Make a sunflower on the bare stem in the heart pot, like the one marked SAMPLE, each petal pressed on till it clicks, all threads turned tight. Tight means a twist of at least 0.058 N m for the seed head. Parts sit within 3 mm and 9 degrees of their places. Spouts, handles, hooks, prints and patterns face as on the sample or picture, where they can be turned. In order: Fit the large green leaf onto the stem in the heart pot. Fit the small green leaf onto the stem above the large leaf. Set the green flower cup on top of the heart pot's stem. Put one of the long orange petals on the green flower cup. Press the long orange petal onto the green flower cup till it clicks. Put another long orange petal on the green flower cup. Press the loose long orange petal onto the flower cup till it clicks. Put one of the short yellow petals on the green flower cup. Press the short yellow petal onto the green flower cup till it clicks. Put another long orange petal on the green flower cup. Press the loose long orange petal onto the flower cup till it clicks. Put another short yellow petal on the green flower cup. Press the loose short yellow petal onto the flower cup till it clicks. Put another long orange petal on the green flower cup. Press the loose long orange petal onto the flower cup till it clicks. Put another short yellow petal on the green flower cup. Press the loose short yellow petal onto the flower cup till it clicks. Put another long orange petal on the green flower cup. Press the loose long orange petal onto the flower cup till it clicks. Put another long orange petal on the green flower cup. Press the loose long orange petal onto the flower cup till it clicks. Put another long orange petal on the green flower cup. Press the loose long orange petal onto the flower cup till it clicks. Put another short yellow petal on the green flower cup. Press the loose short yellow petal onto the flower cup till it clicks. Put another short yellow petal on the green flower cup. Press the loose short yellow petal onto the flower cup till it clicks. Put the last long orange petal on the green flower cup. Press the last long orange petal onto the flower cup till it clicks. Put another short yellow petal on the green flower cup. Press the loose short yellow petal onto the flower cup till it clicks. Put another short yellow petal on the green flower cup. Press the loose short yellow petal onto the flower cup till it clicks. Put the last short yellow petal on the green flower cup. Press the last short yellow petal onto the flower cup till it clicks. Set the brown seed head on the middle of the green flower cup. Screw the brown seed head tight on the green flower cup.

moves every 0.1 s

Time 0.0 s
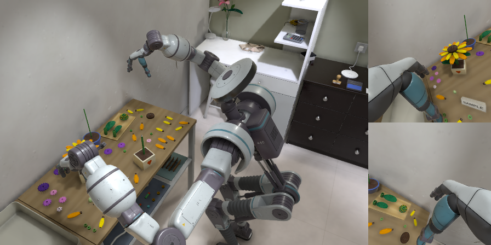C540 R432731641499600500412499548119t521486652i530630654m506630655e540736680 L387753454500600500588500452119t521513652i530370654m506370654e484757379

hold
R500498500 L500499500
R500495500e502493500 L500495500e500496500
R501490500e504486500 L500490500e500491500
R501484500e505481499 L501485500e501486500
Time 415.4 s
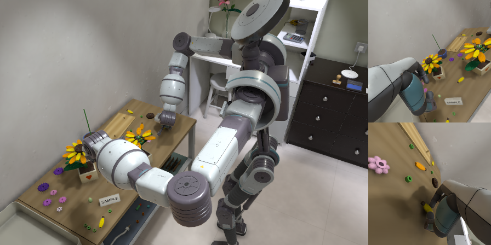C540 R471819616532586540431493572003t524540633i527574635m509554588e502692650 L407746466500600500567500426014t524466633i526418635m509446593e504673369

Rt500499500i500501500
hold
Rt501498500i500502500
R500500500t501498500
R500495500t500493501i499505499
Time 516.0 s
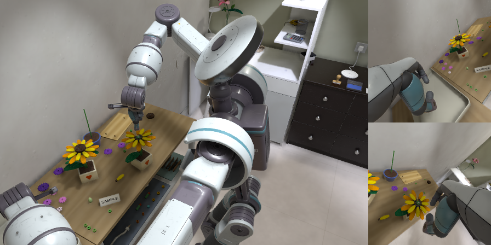C540 R445731513505600492493508599014t524534633i526583635m509554593e481634589 L368733396500600500566500425014t524466633i526418635m509446593e466671298

R493512463502488498500
R488527466502488498500
R484540474501487498500
R480546483501486499500e473525477
R479550492501486499500e479525482
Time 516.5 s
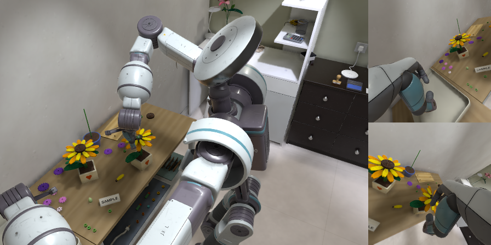C540 R437749499510599498469505595014t524534633i526583635m509554593e463641573 L368733396500600500566500425014t524466633i526418635m509446593e466672298

R478550498501486499500
R478551503502486500500
R477550506502486500500
R476550508502486500500
R477550511502486501500
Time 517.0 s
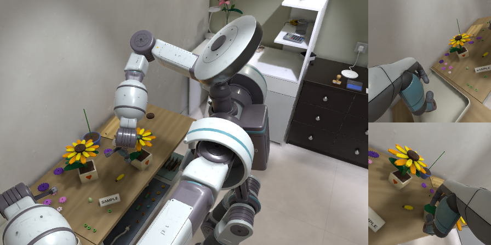C540 R425775501513599506446502584014t524534633i526583635m509554593e456656567 L368733396500600500566500425014t524466633i526418635m509446593e466671298

R478550513502486501500
R479549514502486501500e501537507
R480549514502486501500e504542510
R483549515502486501500e508547514
R487543513502488501500e507538510
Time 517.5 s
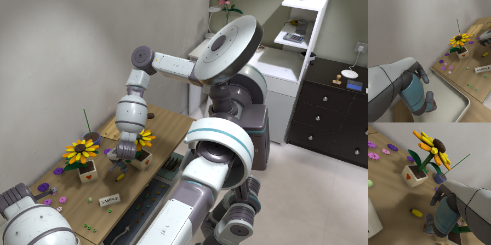C540 R415801508511598513426499568014t524534633i526583635m509554593e455675569 L368733396500600500566500425014t524466633i526418635m509446593e466671298

R492536509501491501500
R495524505500493502500
R499516503500496501500
R501508501500498501500
hold
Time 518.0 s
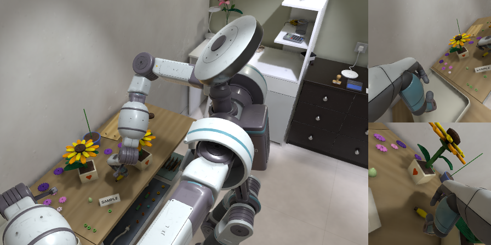C540 R413810510509598515420498561014t524534633i526583635m509554593e456683569 L368733396500600500566500425014t524466633i526418635m509446593e466671298

hold
hold
hold
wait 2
R500504501500501500500
R501509502500502500500
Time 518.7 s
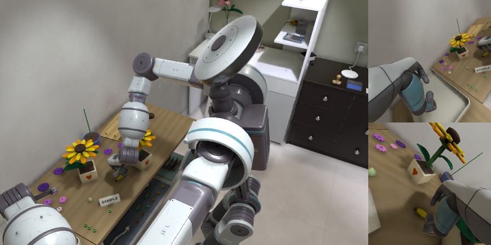C540 R413811510509599515421498561014t524534633i526583635m509554593e456684569 L368733396500600500566500425014t524466633i526418635m509446593e466671298

R503515503500503500500
R503519503500503500500
R503518502500503500500
R501514501
R501511501
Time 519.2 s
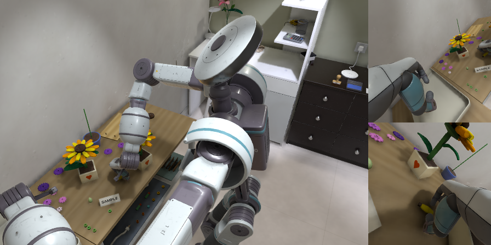C540 R414820511509599514424498565014t524534633i526583635m509554593e456690568 L368733396500600500566500425014t524466633i526418635m509446593e466671298

R500509500
R500505500
hold
Ri500500501
hold
Ri500499501
Rt500503500i500496501
Rt500504500
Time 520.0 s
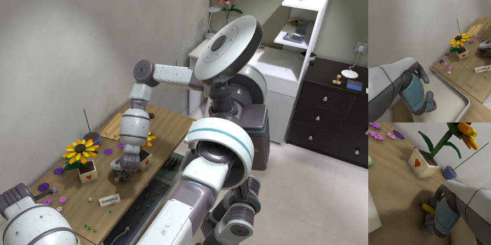C540 R414821511509599515424497565013t524535633i526581635m509554593e456692567 L368733396500600500566500425014t524466633i526418635m509446593e466671298

Rt500504500i500495500
Rt500503500i500495500
hold
R501502500t500497500i500500501
Rt500498499m500500498
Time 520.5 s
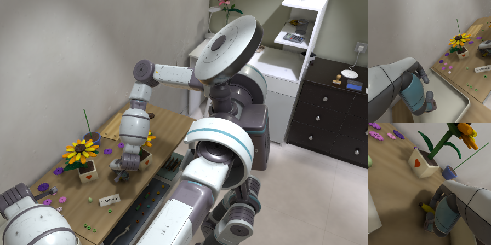C540 R414821511509599514424497565007t524538633i526576635m509554593e456692567 L368733396500600500566500425014t524466633i526418635m509446593e466671298

Rt500500499i500499500m500500497
Rm500500497
Rm500500498
Rm500500498
hold
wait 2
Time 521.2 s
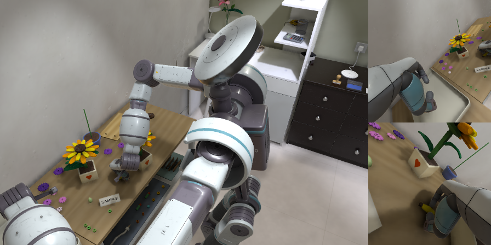C540 R414821511509599514424497565007t524537633i526576635m509554588e456692567 L368733396500600500566500425014t524466633i526418635m509446593e466671298

R501499500
R501495500
R501491500t500501500i500499500
R500487500
R500483500
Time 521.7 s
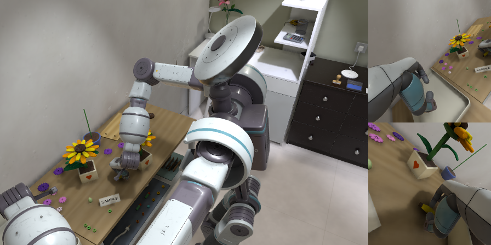C540 R414818511509599514424498565007t524537633i526576635m509554588e456690568 L368733396500600500566500425014t524466633i526418635m509446593e466671298

R500480500
R500483500i500498500
R500489500
R500495500
Rt500502500
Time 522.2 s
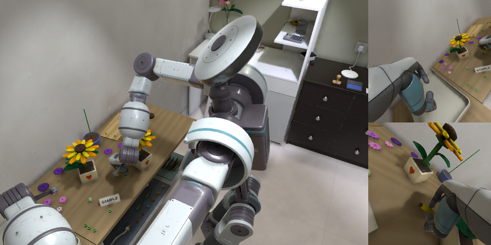C540 R414810511509599514424498565007t524537633i526575635m509554588e457684570 L368733396500600500566500425014t524466633i526418635m509446593e466671298

R500500500
hold
R500499499i500498499
R502496495
R504492490
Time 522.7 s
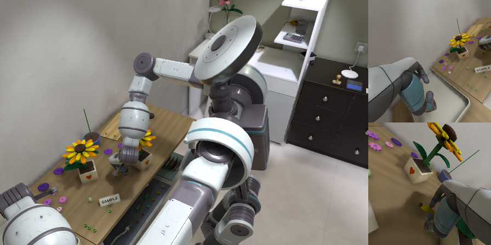C540 R415810511509599514424498565006t524538633i527575635m509554588e457684570 L368733396500600500566500425014t524466633i526418635m509446593e466671298

R507486484501498500500
R508481478501495500500
R509472473500490499500
R508463471500485499500
R504455476501483499500
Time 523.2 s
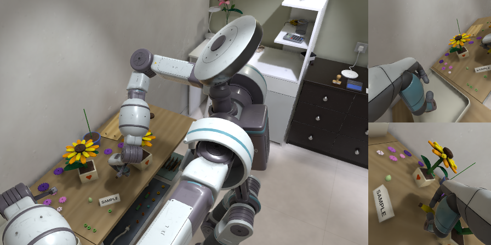C540 R419797499507598516416497553006t524538633i527575635m509554588e454676566 L368733396500600500566500425014t524466633i526418635m509446593e466671298

R499452486501483499500
R493452502500483499500e513450515
R489454517500482499500
R487459532500482500500
R489466541500482500500
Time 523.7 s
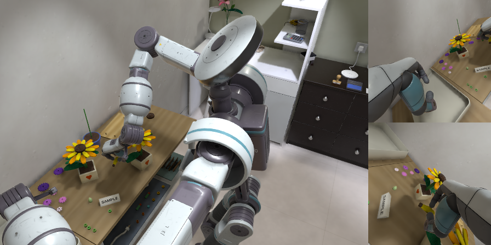C540 R415773502502598520403497523006t524538633i527575635m509554588e462651575 L368733396500600500566500425014t524466633i526418635m509446593e466671298

R492472547499482500500
R496476550499483499500e554471545
R502481551500483500500e557475542
R507484551500482500500
R515488551500482500500
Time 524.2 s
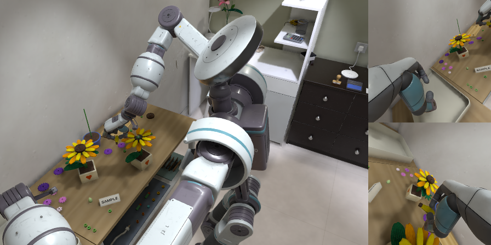C540 R414760528495598520401497490006t524538633i527575635m509554588e491637598 L368733396500600500566500425014t524466633i526418635m509446593e467671298

R522494550500483500500
R529499543500483500500e570510538
R534503535500484500500e574526538
R534509523500486500500e563532530
R528512512500489500500e545528519
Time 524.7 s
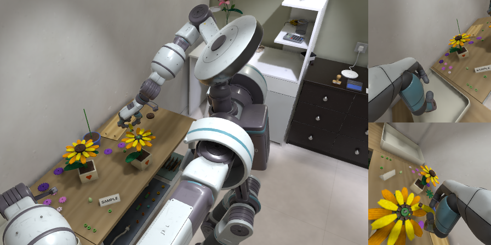C540 R429760548489598518408496461006t524538633i527575635m509554588e527644617 L368733396500600500566500425014t524466633i526418635m509446593e466671298

R518513502500493499500e523521510
R507512498500496499500e510516506
R500509498e502512503
R497505500e501510502
Re501508501
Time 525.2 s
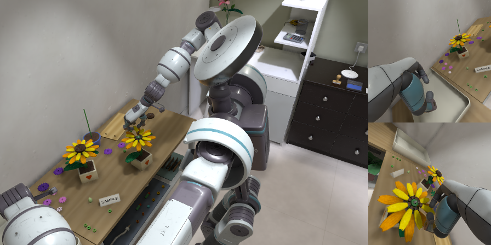C540 R433765549488598518411497454006t524538633i527575635m509554588e533653620 L368733396500600500566500425014t524466633i526418635m509446593e466671297

R499502501
Re503507502
hold
hold
hold
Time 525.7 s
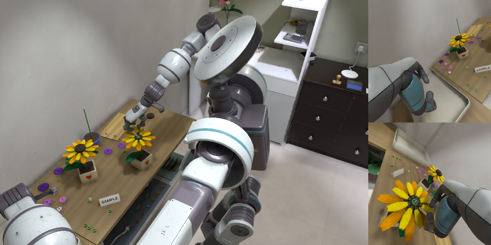C540 R433766549488598517411497454006t524538633i527575635m509554588e534656621 L368733396500600500566500425014t524466633i526418635m509446593e466672298

hold
R500501500
hold
hold
R499502500500502500500e501508501
R498503501500503500500e503514502
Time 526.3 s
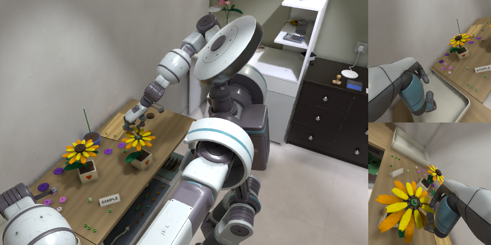C540 R432767549488598518410497456006t524538633i527575635m509554588e534657621 L368733396500600500566500425014t524466633i526418635m509446593e466672298

R497505502500504500500e502515502
R497505502500503501500e501512501
R498506501500502501500e501511501
R499505500e502511501
R499504500500501500500e502511501
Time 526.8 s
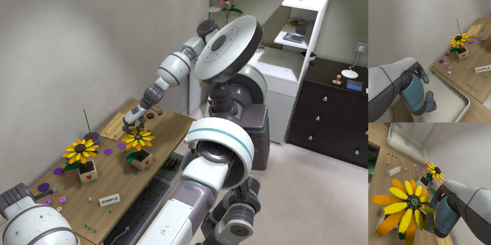C540 R431769549489598518409497459006t524538633i527575635m509554588e535663622 L368733396500600500566500425014t524466633i526418635m509446593e466671298

R500504500e502510501
R500503501
hold
hold
hold
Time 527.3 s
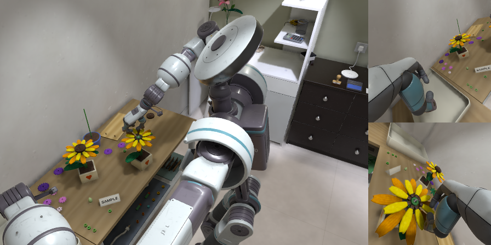C540 R431770550489598518408497460006t524538633i527575635m509554588e536666622 L368733396500600500566500425014t524466633i526418635m509446593e466671298

hold
R500500499
Re501506500
R499500498e502509501
R499501498501500500500e502510501
R499500499502500501500e502507501
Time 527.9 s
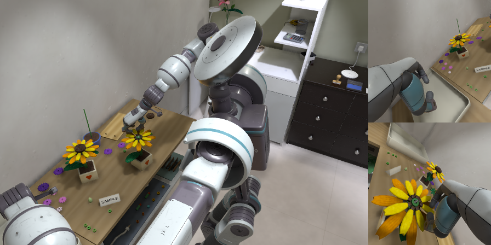C540 R431770549489598519408497460006t524538633i527575635m509554588e536669622 L368733396500600500566500425014t524466633i526418635m509446593e466672298

R500500499502500502500e502508500
Re504509501
R501500500501500501500
R501500501502500501500
hold
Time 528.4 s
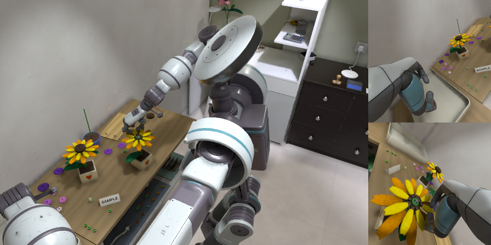C540 R431770549487597522408496460006t524538633i527575635m509554588e537672622 L368733396500600500566500425014t524466633i526418635m509446593e466671298

R500501499501500501500
R499500499501500501500
hold
R500500500501500500500
hold
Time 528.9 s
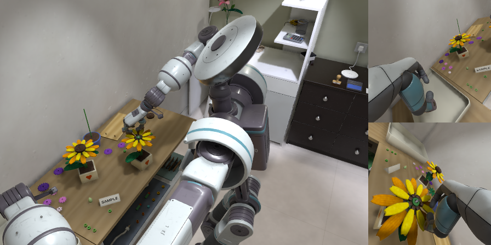C540 R431770549486596523409496460006t524538633i527575635m509554588e537672622 L368733396500600500566500425014t524466633i526418635m509446593e466671298

hold
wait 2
R500500501
hold
hold
R500500499501500501500
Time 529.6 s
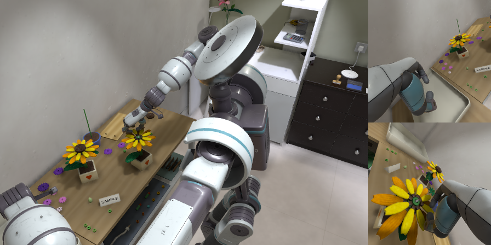C540 R431770549486596524409496460006t524538633i527575635m509554588e537672622 L368733396500600500566500425014t524466633i526418635m509446593e466671298

R500500499502500501500
R500500499502500501500
R499500499502500501500
R500500500502500501500
hold
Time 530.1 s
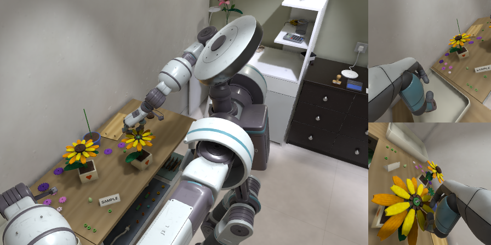C540 R431770549484595527409496460006t524538633i527575635m509554588e536673622 L368733396500600500566500425014t524466633i526418635m509446593e466671298

R500500500501500501500
R500500500501500501500
hold
hold
hold
Ri500499500
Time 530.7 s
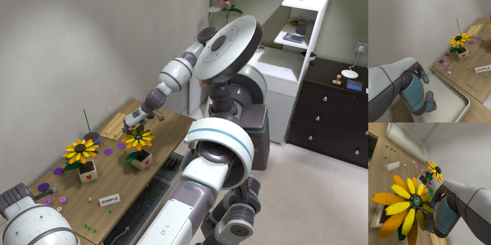C540 R431770549483594528409496459006t524538633i527575635m509554588e536673622 L368733396500600500566500425014t524466633i526418635m509446593e466671298

Rt501500500i500499500
Rt500499500i500501500
hold
Rt500499500i500502500
Rt500498500i500502500
